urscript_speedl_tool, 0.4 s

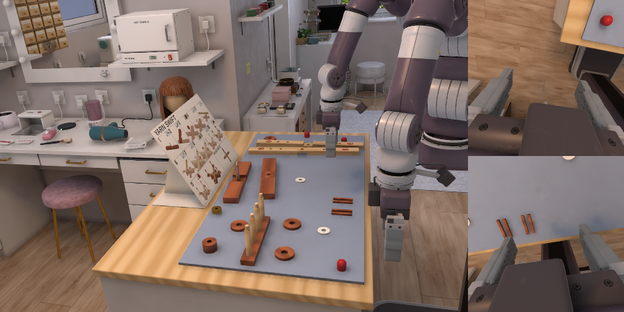R 260 534 1248, 0 100 0, 27 0 96, 94. L 264 508 711, 0 100 0, 27 0 96, 94. Base. Camera 703, -3 40 92, 100 8 0

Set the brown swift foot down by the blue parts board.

speedl(in_tool([0.019, 0.001, 0.003, -0.01, 0.02, 0.00]), a=5) # right
rq_move(109) # right
speedl(in_tool([0.000, 0.000, 0.000, 0.00, 0.00, 0.00]), a=5) # left
rq_move(0) # left
set_base([0.000, 0.000, 0.000])
